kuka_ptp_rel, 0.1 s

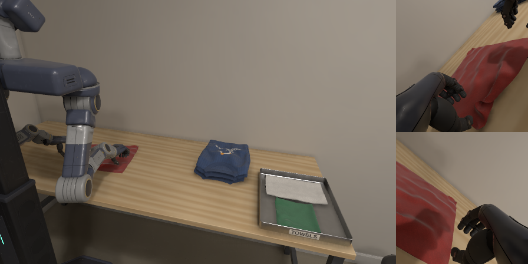R joints -19 -33 0 115 -28 -25 32, 377 -139 71, 39 4 -92, 92 10 39, 36, tips 15 22 124, 21 72 126, 4 73 125, -13 73 122, -28 74 109. L joints 23 -31 -8 118 38 -53 -57, 351 144 74, 23 -13 -97, -87 42 -26, 36, tips 15 -22 124, 21 -72 125, 4 -72 125, -12 -73 122, -28 -75 109. Torso joints 681. Base. Camera -624 -799 734, 90 20 -40, 24 -97 4

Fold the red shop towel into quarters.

R: PTP_REL {A1 -2.75, A2 2.49, A3 2.79, A4 1.07, A5 4.81, A6 -5.19, A7 -3.78}
L: PTP_REL {A1 1.98, A2 1.12, A3 -4.03, A4 1.31, A5 -7.42, A6 -1.35, A7 7.47}
L: GRIP(35.7)
